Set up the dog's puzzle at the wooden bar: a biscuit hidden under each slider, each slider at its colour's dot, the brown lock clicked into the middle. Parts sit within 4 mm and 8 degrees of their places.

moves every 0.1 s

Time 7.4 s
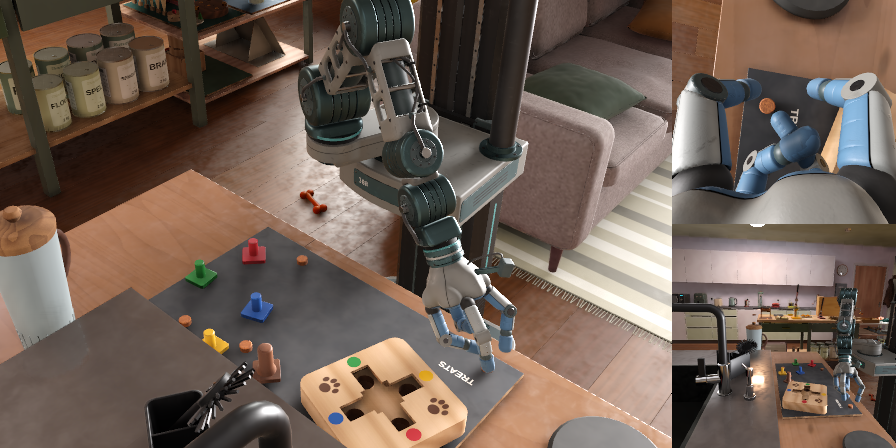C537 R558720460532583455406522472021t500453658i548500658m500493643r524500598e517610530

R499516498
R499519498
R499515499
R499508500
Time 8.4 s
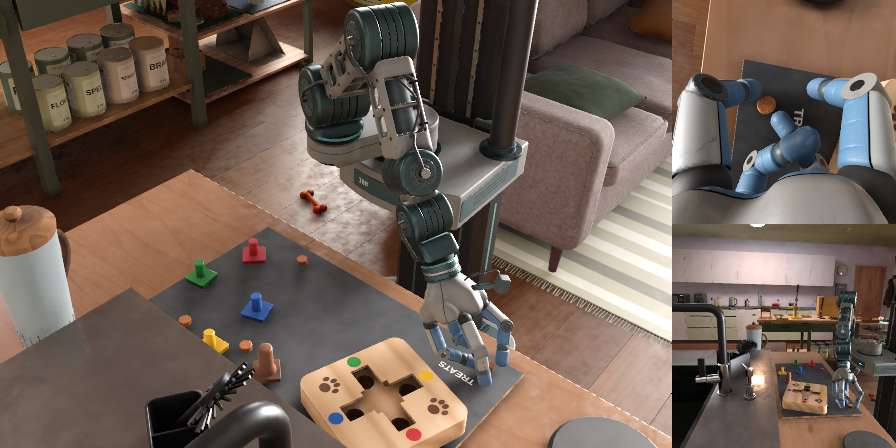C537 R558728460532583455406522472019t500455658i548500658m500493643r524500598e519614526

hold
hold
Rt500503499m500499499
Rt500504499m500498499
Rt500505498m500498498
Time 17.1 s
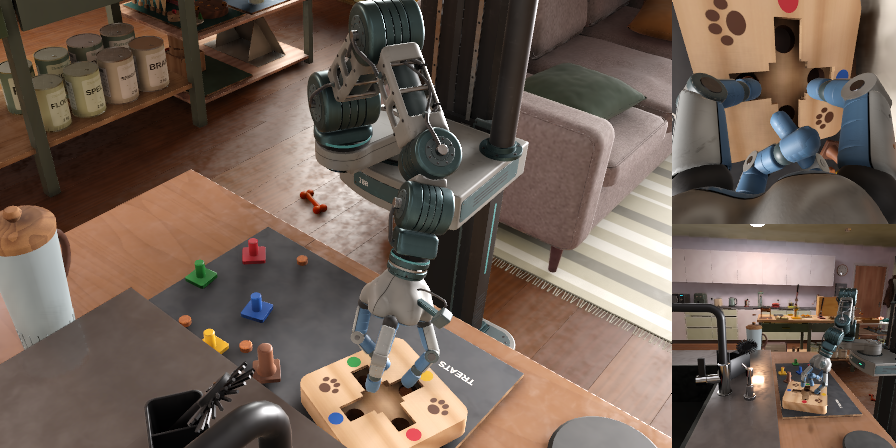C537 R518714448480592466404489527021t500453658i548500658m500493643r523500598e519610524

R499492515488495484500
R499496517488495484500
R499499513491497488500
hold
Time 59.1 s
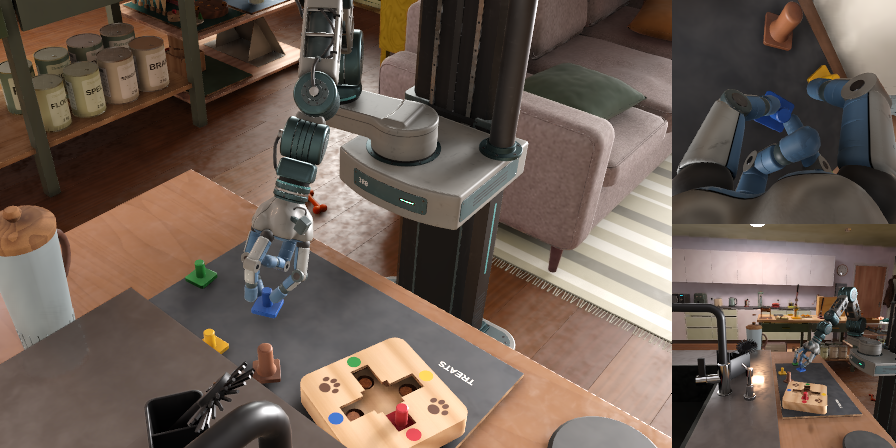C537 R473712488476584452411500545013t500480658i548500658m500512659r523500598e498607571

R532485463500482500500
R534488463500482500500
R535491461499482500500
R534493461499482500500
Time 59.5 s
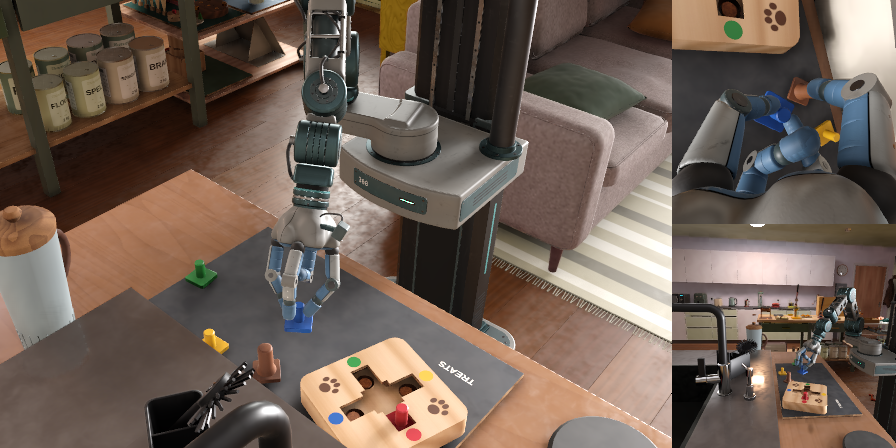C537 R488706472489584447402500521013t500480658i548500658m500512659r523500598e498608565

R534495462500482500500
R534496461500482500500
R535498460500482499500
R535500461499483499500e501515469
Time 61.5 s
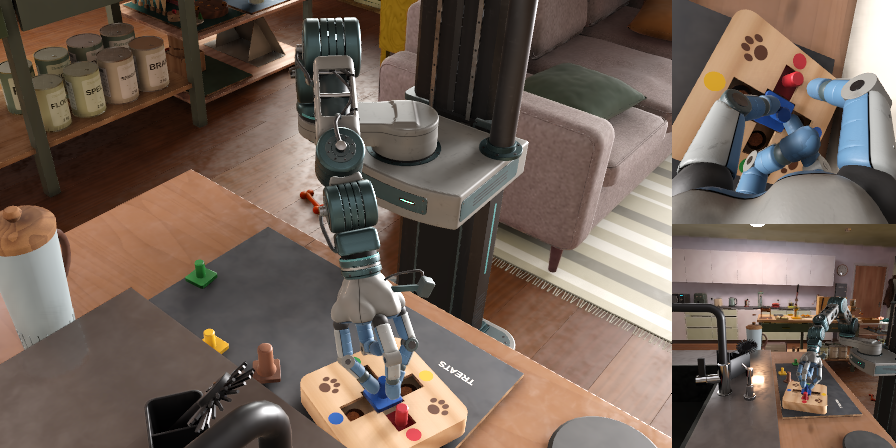C537 R518712438518584449405500467013t500480658i548500658m500512659r523500598e499623535

R499508499
R497503498
R496500498
R495500498
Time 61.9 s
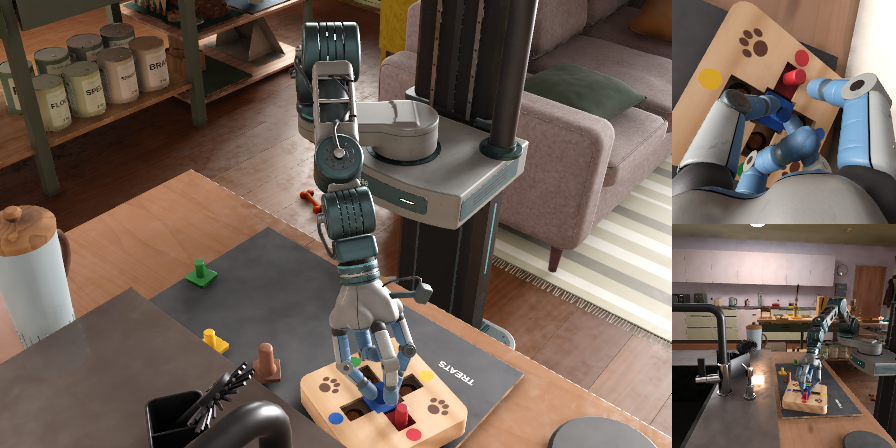C537 R517714438518584449405500467013t500480658i548500658m500512659r523500598e499624534

R492500496
R490499494
R487499492
R485500491
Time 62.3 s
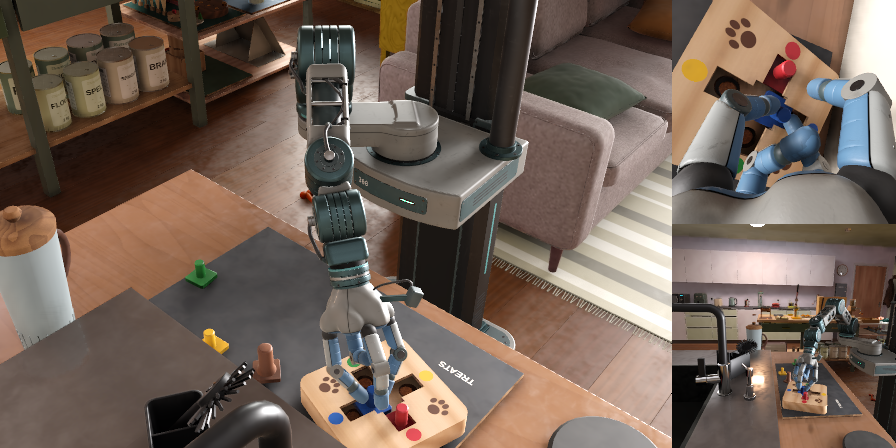C537 R513714436518584449405500468013t500481658i548500658m500513659r523500598e497625532

R486500491
R487500493
R491499495
R495500497
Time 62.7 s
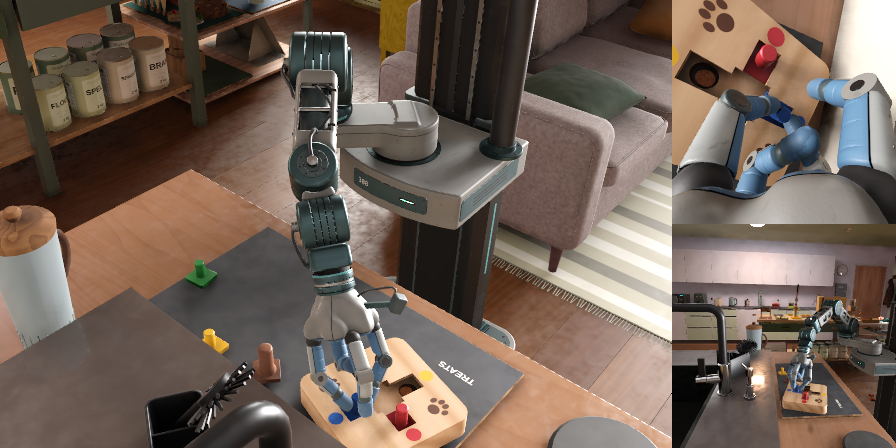C537 R508714433518584449405500467013t500481658i548500658m500513659r523500598e494627530

R498500498
hold
hold
Rt500489500m500507500
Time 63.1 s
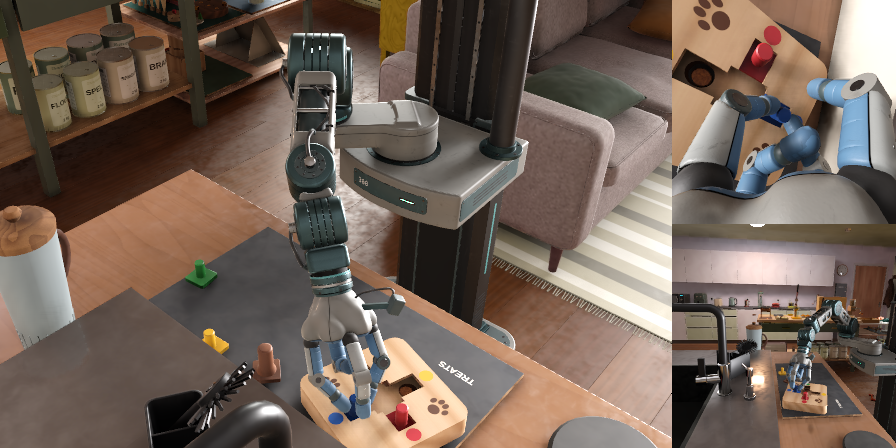C537 R507714432518584449405500467013t500480658i548500658m500513659r523500598e494627530

Rt500490497
Rt500490497m500507500
Rt500493500m500507500
Rt500499502m500507500
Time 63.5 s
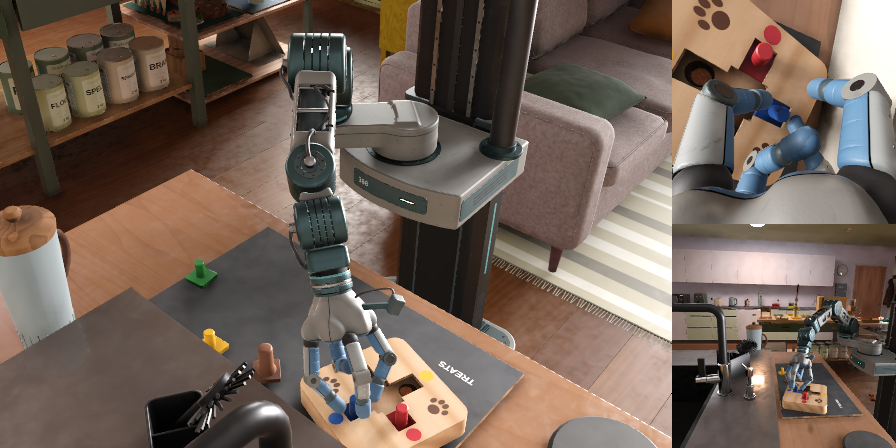C537 R507714432518584449405500467034t500468656i548500658m500521658r523500598e494627530

Rt500502502m500507499
Rm500506499
hold
hold
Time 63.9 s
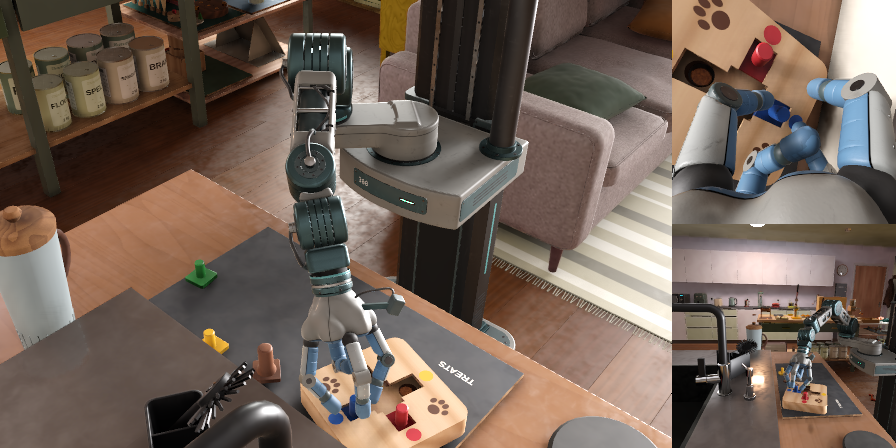C537 R507714432518584449405500467037t500471658i548500658m500528657r523500598e494627530

R499491502500504500500
R496482504500508500500
R487476511500512500500
R477476518500515500500e500482526
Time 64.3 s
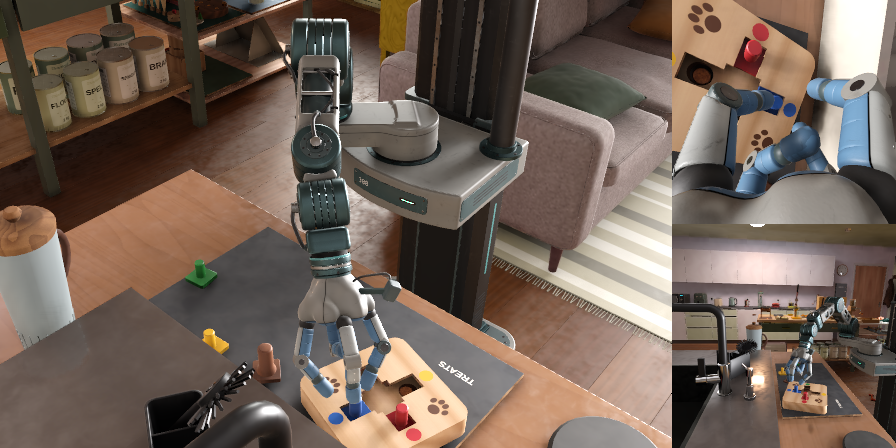C537 R503707435511584447402500480038t500471658i548500658m500528657r523500598e495623534

R469480524500518500500e499483530
R465487528500519501500e499485529
R463493528500520501500e499486525
R462498529500520500500e498490524
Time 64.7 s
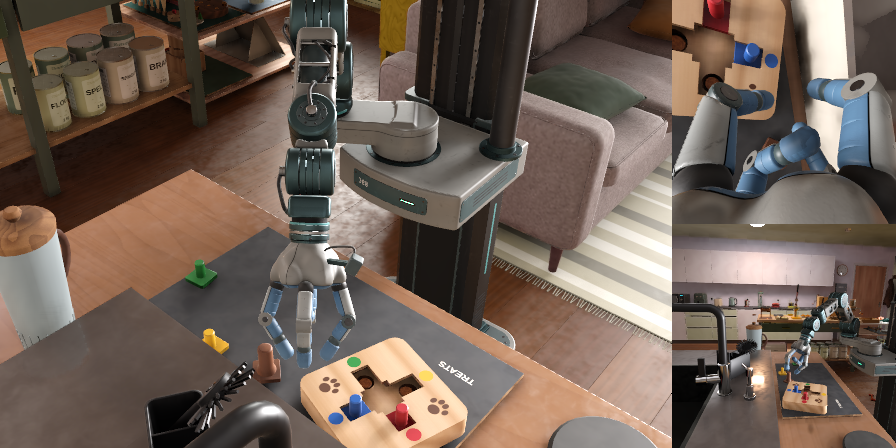C537 R488702447496584446400500508038t500471658i548500658m500528657r523500598e494616546

R462501529500519500500
R462503529500519500500
R462505528500520500500
R462508528500520501500
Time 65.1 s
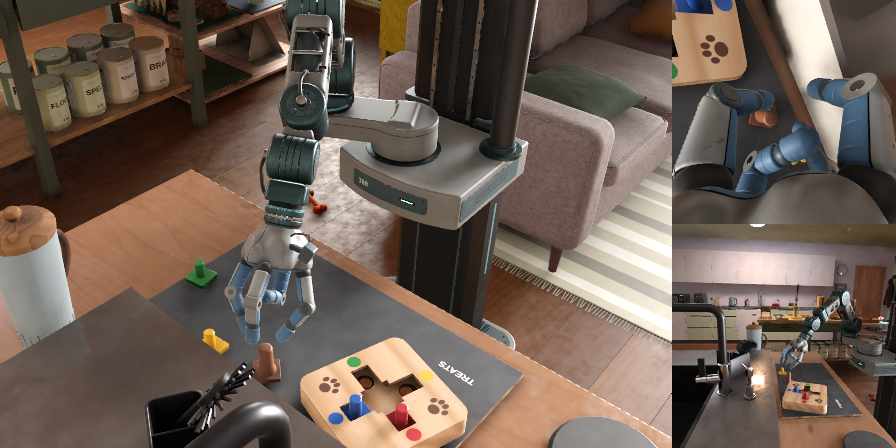C537 R472703459481584449406500535038t500471658i548500658m500528657r523500598e493613554

R463509528500519501500
R464511528501519500500
R465514526500519500500
R468515523500517500500e496507503
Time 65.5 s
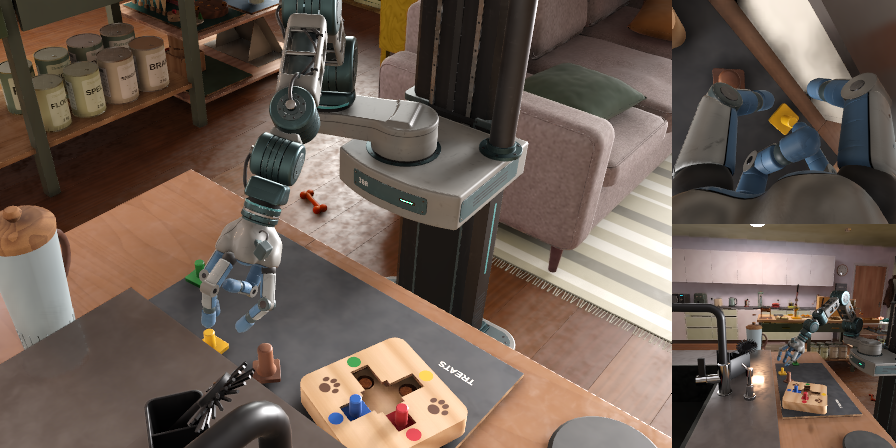C537 R457709470468583456419500559038t500471658i548500658m500528657r523500598e492613557

R477515517500513501500
R486513510500509501500
R494509504500505500500
R498503502
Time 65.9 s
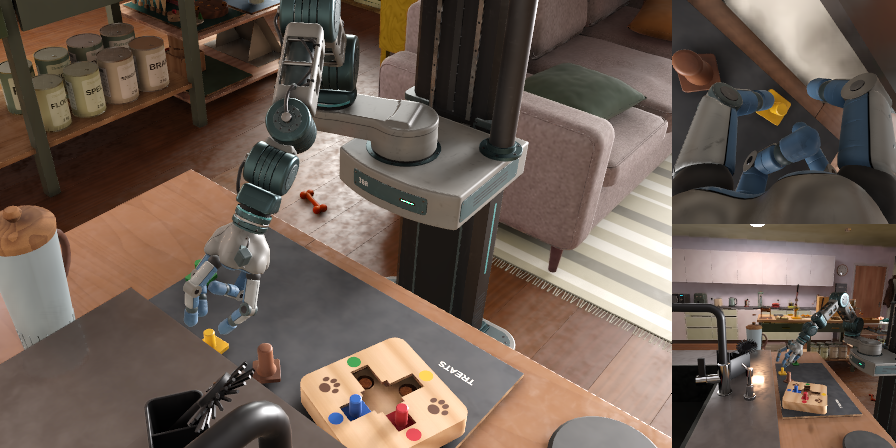C537 R451713474463583459427500568038t500471658i548500658m500528657r523500598e491616556

hold
hold
hold
R496509498
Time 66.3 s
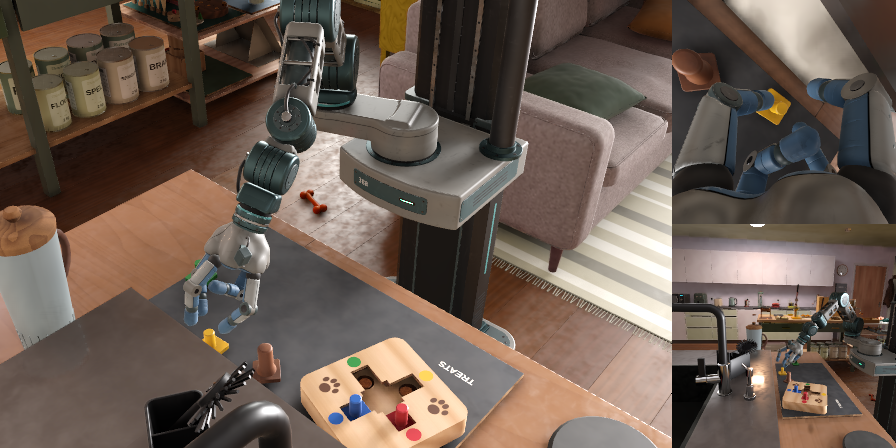C537 R451713474463583459427500568038t500471658i548500658m500528657r523500598e491616556

R493517497
R493519496
R497515497
R499509499
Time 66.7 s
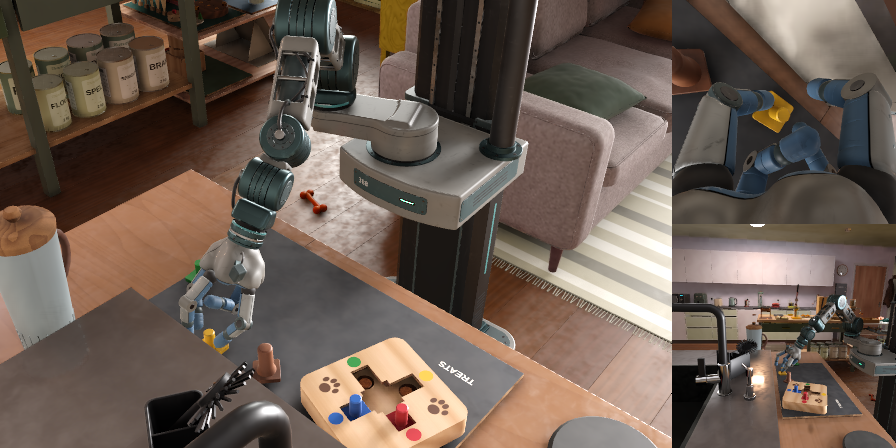C537 R449720473463584460427500568038t500471658i548500658m500528657r523500598e489620552

hold
hold
hold
Rt500511500m500493501
hold
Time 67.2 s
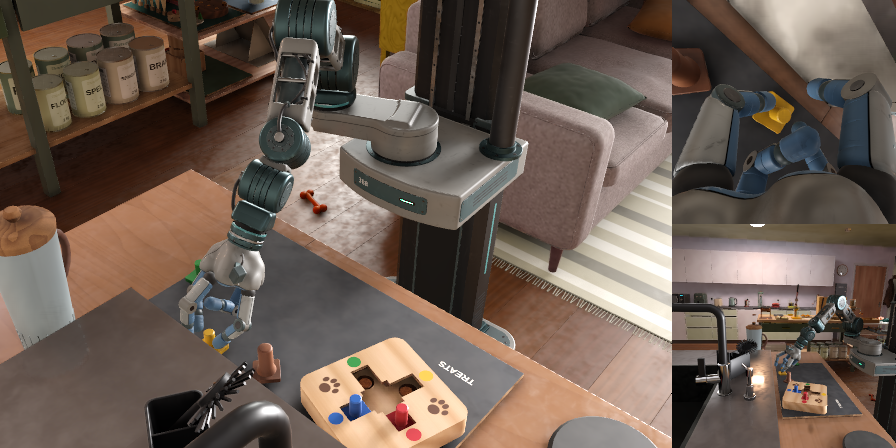C537 R449721473463583459427500568029t500477658i548500658m500525658r523500598e489620552

Rm500493501
Rm500493501
Rm500492500
Rm500491499
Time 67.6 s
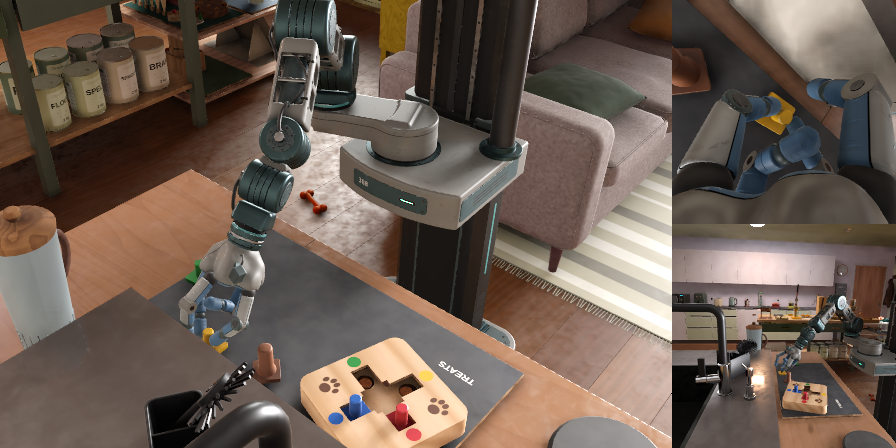C537 R449721473463583459427500568016t500482658i548500658m500517659r523500598e489620552

Rm500492498
Rm500489496
Rt500502499m500487495
Rt500503498m500485493
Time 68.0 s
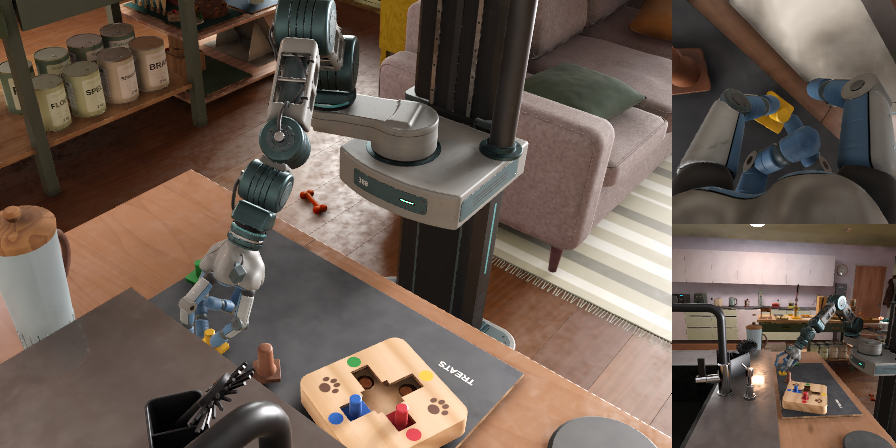C537 R449720473463583459427500568014t500480659i548500658m500512659r523500598e489620552

Rt500506497m500485492
Rt500509496m500488493
Rt500512495m500490494
R501496500500499500500
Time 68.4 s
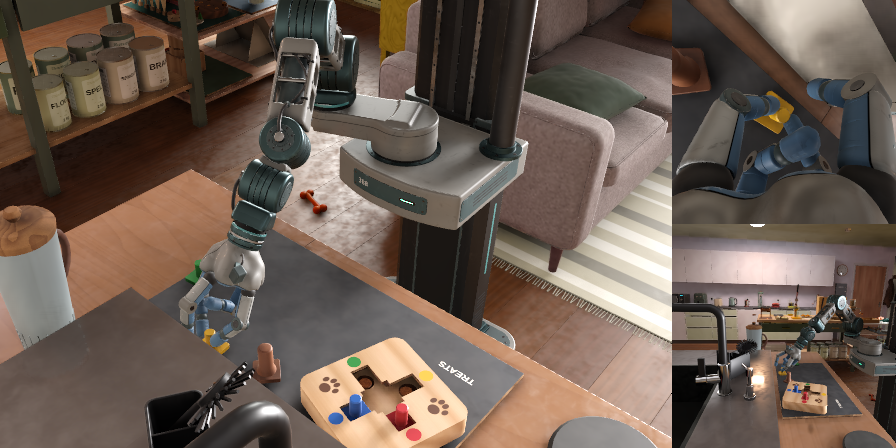C537 R449721473463583459427500568013t500481658i548500658m500513659r523500598e489620552

R502487499500496500500
R507477497500491500500
R515468492500486500500
R525464487500483500500
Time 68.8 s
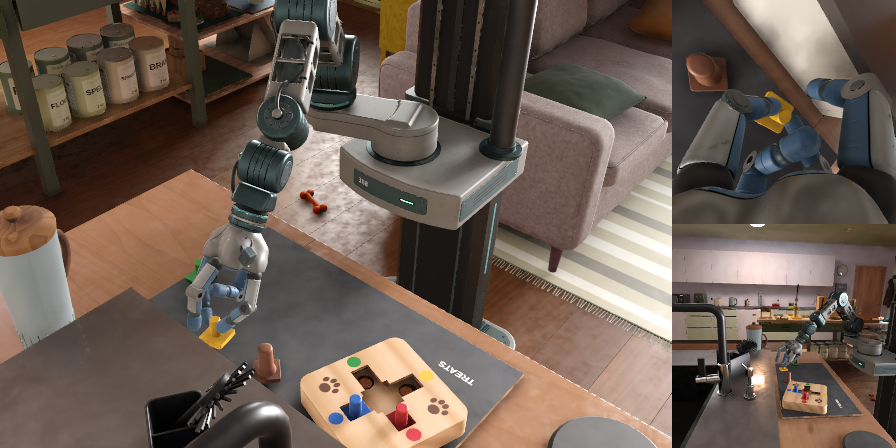C537 R454710471469583454417500556013t500482657i548500658m500514659r523500598e489615557

R534466483500482500500
R539471481501481500500
R542476479501480500500
R543480478500480500500e507499500
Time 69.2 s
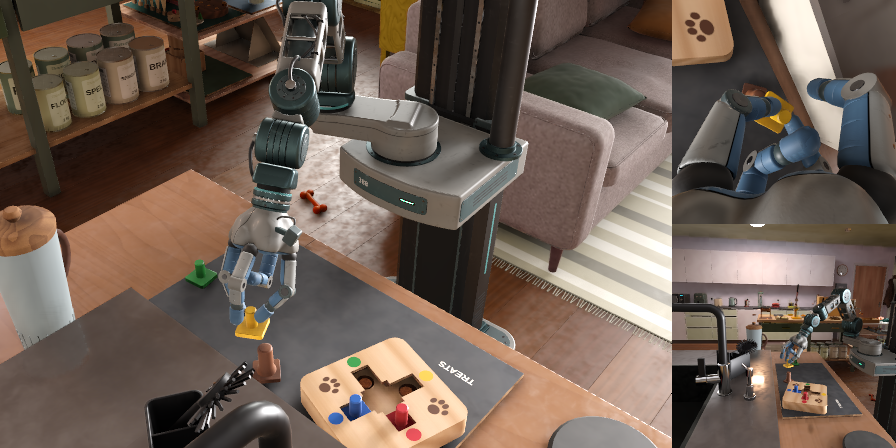C537 R471698462482584448405499531013t500482657i548500658m500514659r523500598e492610559

R545483477500481500500e507501495
R546486477500481499500
R546490475500480499500
R546494476500480500500
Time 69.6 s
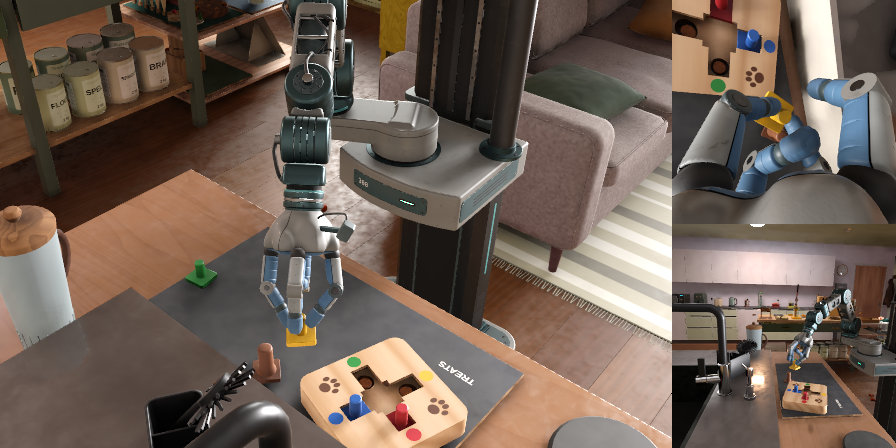C537 R490693452498584445400500503013t500482657i548500658m500514659r523500598e494610555

R547498476499481500500
R547505476499481499500
R545511477500480499500
R540519479500481500500
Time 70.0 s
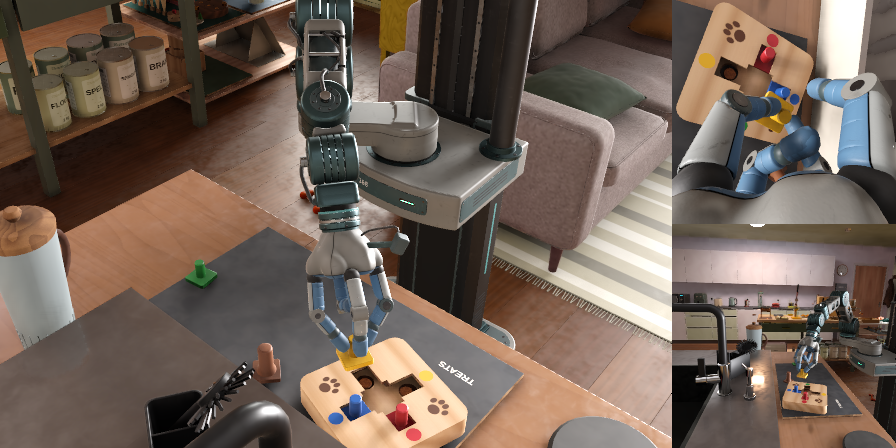C537 R510696442513584447403500475013t500482657i548500658m500514659r523500598e497614545

R532529482500482500500
R521531488499485499500
R510526494499489499500
R503517499499494500500e496514493
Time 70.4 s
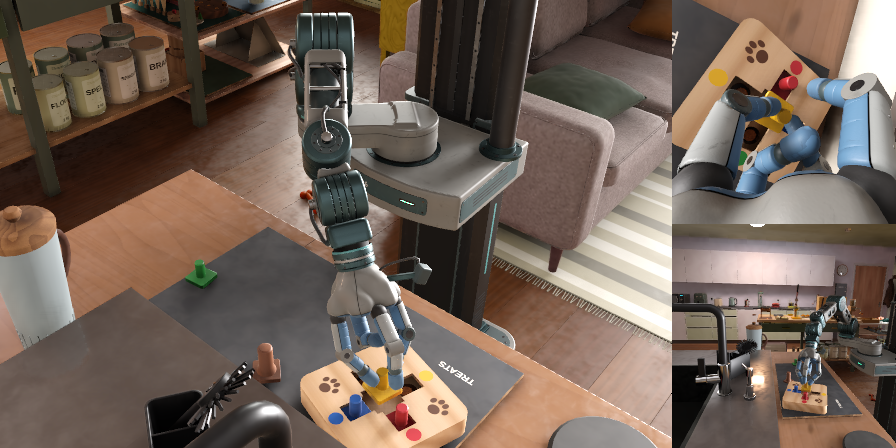C537 R518707438524583450410500457013t500482657i548500658m500514659r523500598e497621535

R500508500500497500500
hold
hold
hold
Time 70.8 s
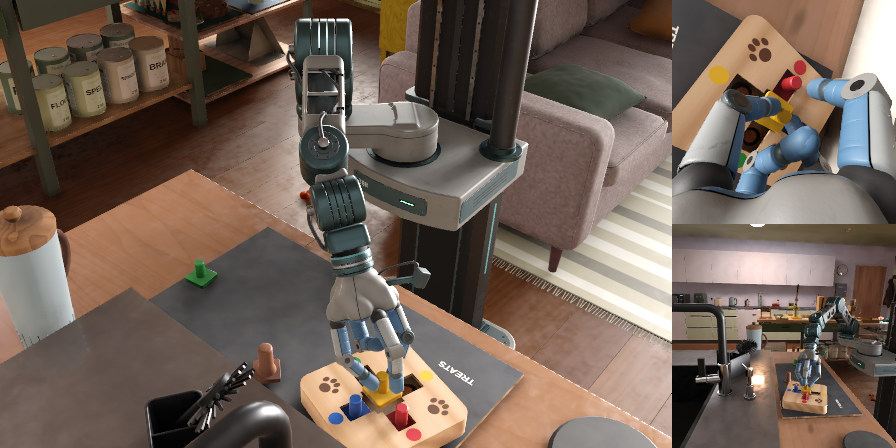C537 R518709438524584451410500456013t500482657i548500658m500514659r523500598e496623535

R502501501498504503500
R504503502497506506500
R504505503498504505500
R501507501499502503500
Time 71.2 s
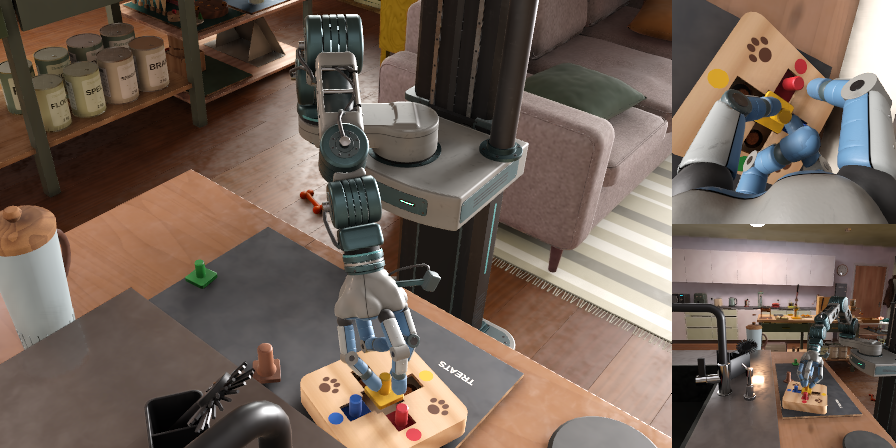C537 R519710439517583447408494461013t500482657i548500658m500514659r523500598e500622536

R499510500
R500511500
R501508501
R501504501
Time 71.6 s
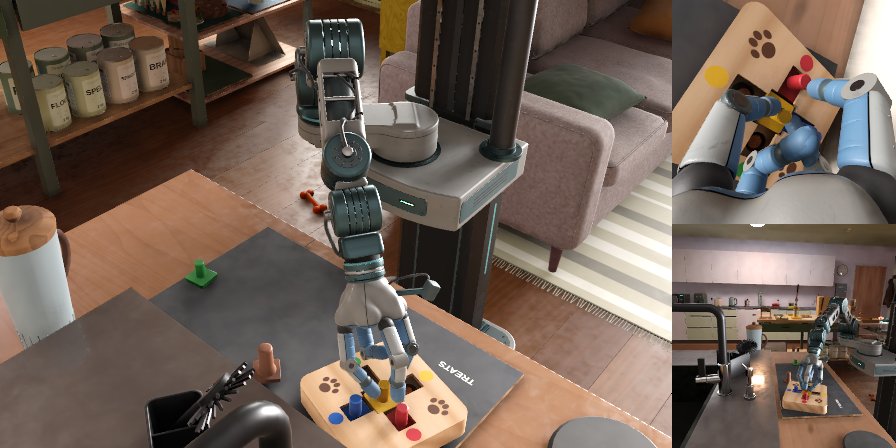C537 R519714439516583447408493461013t500482657i548500658m500514659r523500598e501623535

hold
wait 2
R501500501
R503500501500501500500
R504500502
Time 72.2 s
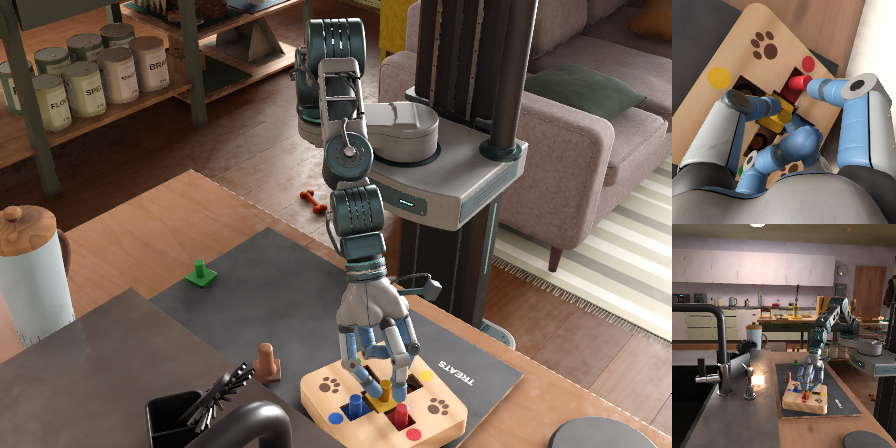C537 R519714439516583447408493462013t500482657i548500658m500514659r523500598e501623535

R506499504
R510499507
R515500509
R518500510
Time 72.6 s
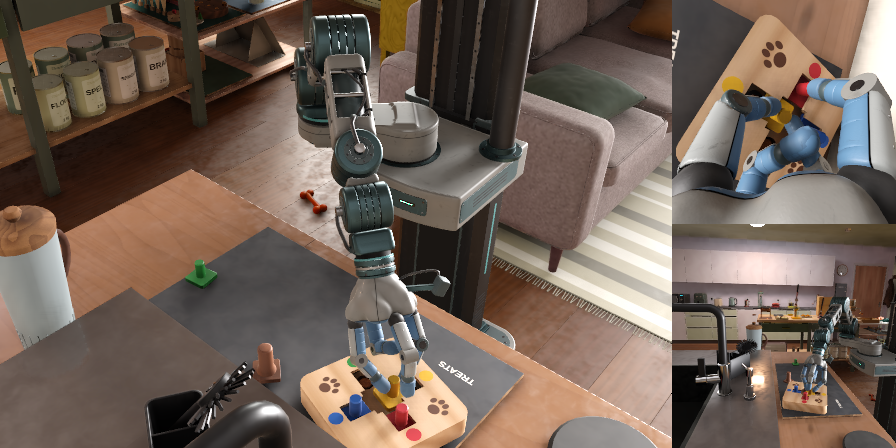C537 R524714441516583447408493462013t500482657i548500658m500514659r523500598e503622537

R518500510
R513500508
R508500504
hold
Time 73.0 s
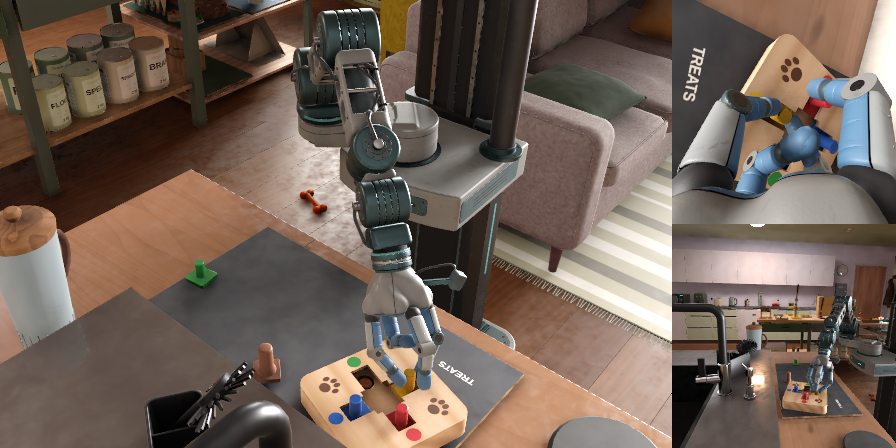C537 R529714445515583447408493462013t500482657i548500658m500514659r523500598e506621539

hold
hold
Rt500488499m500507500
Rt500490497
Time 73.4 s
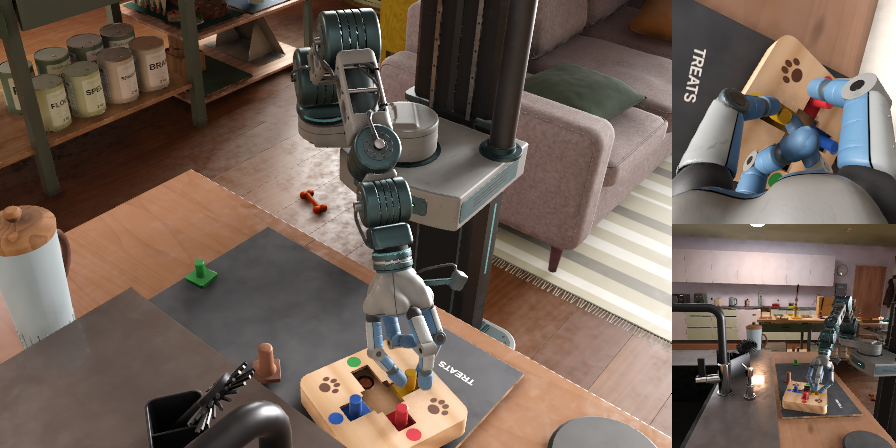C537 R529714444515583447408493462020t500478656i548500658m500517659r523500598e506621539

R500499501t500490497m500507500
Rt500494500m500507499
Rt500498502m500507499
Rt500500503m500506499
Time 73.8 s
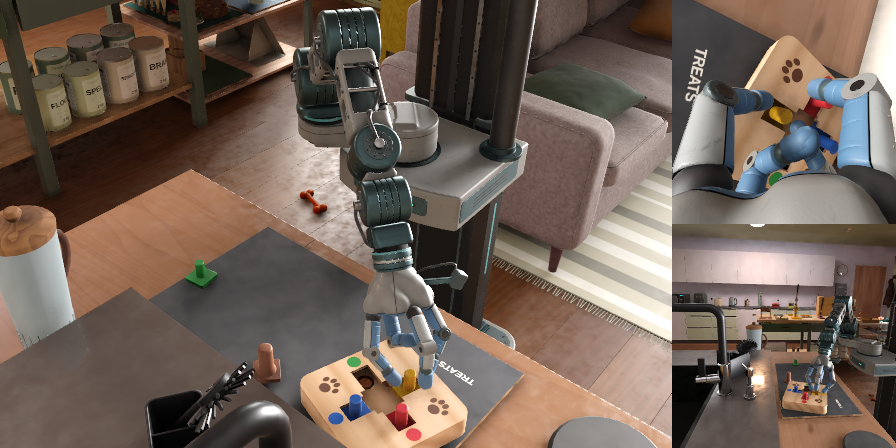C537 R529714445515583447408493462036t500470656i548500658m500525658r523500598e506621539

hold
R500500500
hold
hold
R497492503500504499500
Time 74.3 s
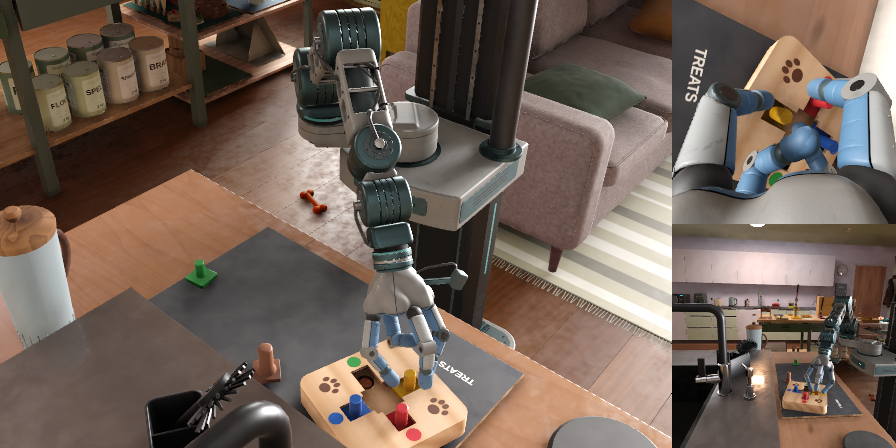C537 R529714445515583447408493462038t500471657i548500658m500528658r523500598e506621539

R491483508500508499500
R481479517500513499500
R470482526501517499500e497485530
R464486531501519499500
